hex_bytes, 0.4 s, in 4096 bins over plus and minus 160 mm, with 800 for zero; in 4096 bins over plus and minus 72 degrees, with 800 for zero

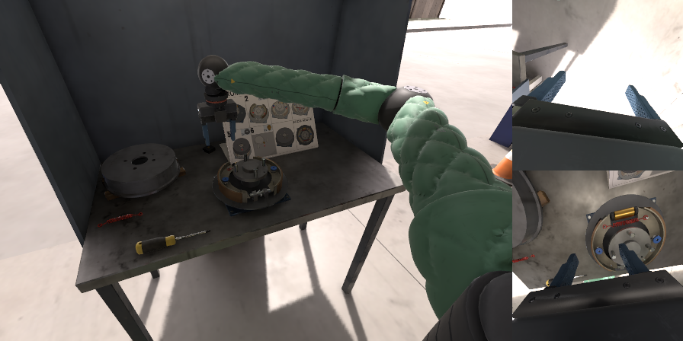R -116 390 711, 0 100 0, 93 0 38, 75. L -700 308 76, 0 100 0, -88 0 -48, 110. Base. Head -29 36. Camera 1404, 0 59 81, 100 0 0

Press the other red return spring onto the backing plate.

73F2648A480A8057F23CC7FB801802800800800000800800800800800
